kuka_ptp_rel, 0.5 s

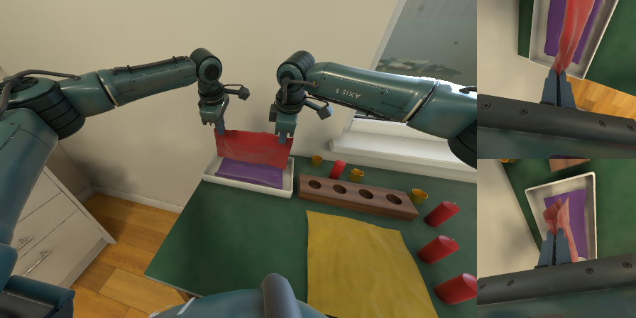R joints 101 13 -91 74 -96 87 -24, 578 -32 206, 31 -2 -95, -95 8 -31, 2. L joints 101 33 -92 80 87 -82 -47, 596 165 206, 31 -3 -95, -95 8 -31, 2. Torso joints 313. Base. Camera 114 16 483, 77 15 -62, 19 -98 0

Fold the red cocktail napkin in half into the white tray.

R: PTP_REL {A1 -1.83, A2 -4.14, A3 -1.73, A4 -11.56, A5 -4.79, A6 -6.33, A7 -6.16}
R: GRIP(0.0)
L: PTP_REL {A1 -2.86, A2 -5.65, A3 0.38, A4 -11.76, A5 -4.60, A6 6.53, A7 -5.38}
L: GRIP(5.6)
